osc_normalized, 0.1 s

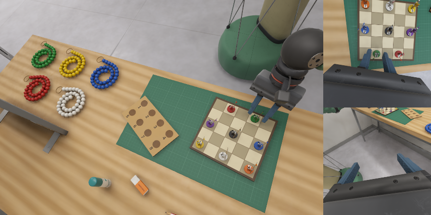R 654 -40 144, -12 85 -52, 98 19 9, 110. L 600 719 46, 38 21 -90, 48 -88 0, 33. Camera 847 858 607, 2 -45 -89, -92 34 -19

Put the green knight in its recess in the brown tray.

[0.000, 0.000, 0.000, 0.000, 0.000, 0.000, -1.00, 0.006, 0.005, -0.031, 0.000, 0.000, 0.000, 0.40]
